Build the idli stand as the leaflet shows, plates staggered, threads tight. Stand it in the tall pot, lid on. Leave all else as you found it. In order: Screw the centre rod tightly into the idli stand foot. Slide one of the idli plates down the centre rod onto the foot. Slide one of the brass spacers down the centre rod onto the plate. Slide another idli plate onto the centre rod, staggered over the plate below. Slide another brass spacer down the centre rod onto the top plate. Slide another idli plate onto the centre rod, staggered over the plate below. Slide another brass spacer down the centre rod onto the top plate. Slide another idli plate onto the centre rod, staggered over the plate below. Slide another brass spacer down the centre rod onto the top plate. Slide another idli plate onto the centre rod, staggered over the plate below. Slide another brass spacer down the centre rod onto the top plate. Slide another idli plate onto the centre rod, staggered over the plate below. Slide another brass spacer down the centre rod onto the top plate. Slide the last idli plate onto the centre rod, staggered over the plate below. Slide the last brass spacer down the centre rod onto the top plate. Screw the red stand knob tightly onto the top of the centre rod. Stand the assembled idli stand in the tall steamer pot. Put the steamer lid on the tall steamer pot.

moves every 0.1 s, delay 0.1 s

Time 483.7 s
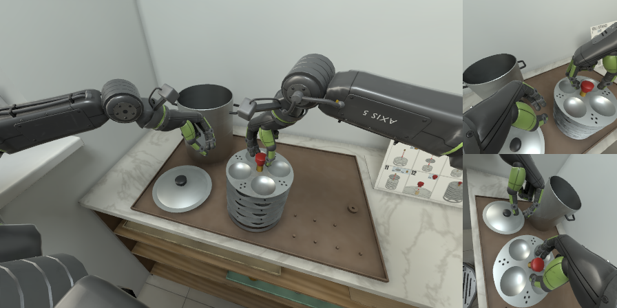C543 R519584338509598485450517585040t515519624i524574625m507575625r490540566l478539560e588539279 L482587348546587481461500408012t515467625i524440625m506440625r490460566l478461559e385550296

hold
hold
hold
Rt500505500i500495500m500495500
R502499499
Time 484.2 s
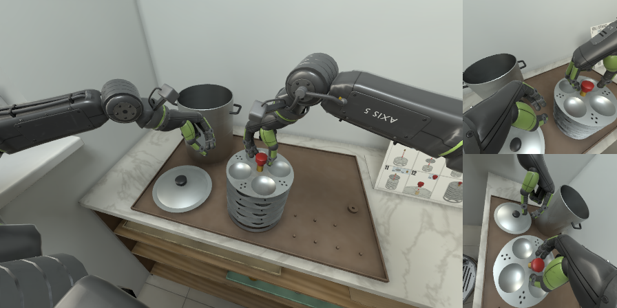C543 R519584338511598486441518578040t515519624i524574625m507575625r490540566l478539560e589541279 L482587348546587481461500408012t515467625i524440625m506440625r490460566l478461559e385550296

Ri500495500m500495500
R501499499500502500500t500504500i500495500m500495500
R501499499500511500500t500504500i500495500m499500500
R502499499501523500500t500504500i500501500m500501500
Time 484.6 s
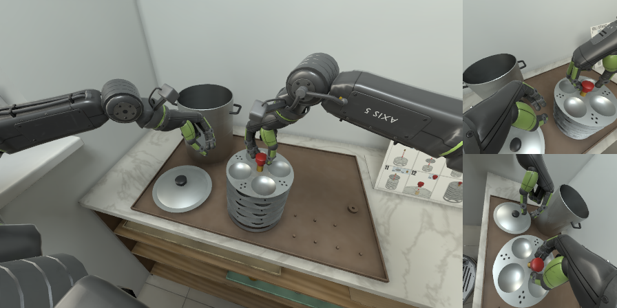C543 R519584338510598486442518579029t515525624i524569626m507569626r490540566l478539560e589541279 L482587348546587481461500408012t515467625i524440625m506440625r490460566l478461559e385550296

R503499499501534500500t501504499i499498499m500497499
R503499499500542500500t502511497i499493498m500493498r500500497l501500498
R502499499500545499500t502509497
R502499499500546499500t503511497i499491498m500494498r500500497l501500497
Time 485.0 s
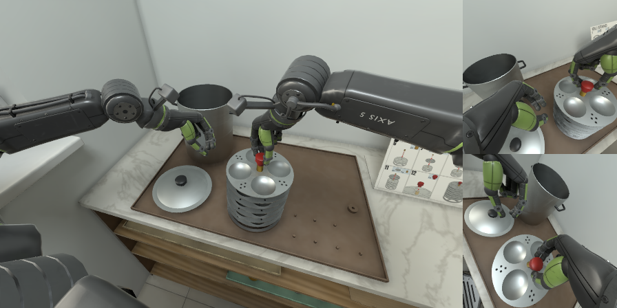C543 R519584338502599483485517597027t514527624i524569625m506568625r490540566l479539559e586536279 L482587348546587481461500408012t515467625i524440625m506440625r490460566l478461559e385550296

R503499498500546500500t504513497r500500497
R503498498500545500500t504514497i498492498m500494498r500500497l500500498
R503498498500539499500t504515496r500500497l500500498
R503498498501529499500t505517496i498491498m499494498r500500497l500500498
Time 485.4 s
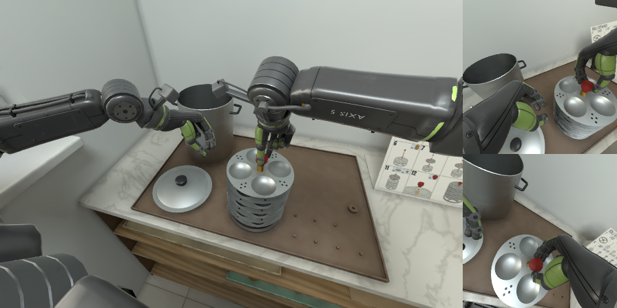C543 R520584338491598485550518585026t513526624i525567625m507566625r490540562l479539556e577530281 L483587348546587481461500408012t515467625i524440625m506440625r490460566l478461559e385550296

R503498498501516500500t505519495i498490498m499493498l500501498
R503498499500506500500t506520494i498490497r500501497l500501498
Ri498489497l500501498
R502499499l500501498
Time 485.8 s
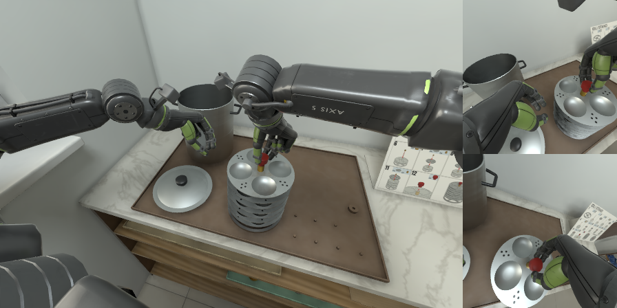C543 R520584338487599489572517568025t514526624i524566626m506565625r490540558l479540553e572529283 L483587348546587481461500408012t515467625i524440625m506440625r490460566l478461559e386550296

R502499499500502500500t505521494r499501499
R502499499500512500500
R503499498500524500500
R503498498500536500500r500502499
